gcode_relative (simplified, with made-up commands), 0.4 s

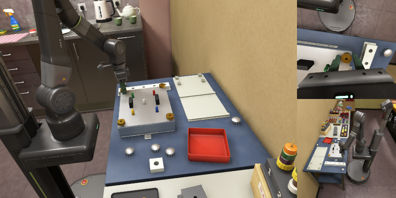R 317 190 75, 0 0 -100, -23 97 0, 40. Base. Camera 438 -750 608, 0 84 -54, 99 -7 -10

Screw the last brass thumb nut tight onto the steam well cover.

G91 G1 X-0.4 Y-0.5 Z-0.5 A-0.1 B0.0 C47.8 S40.3
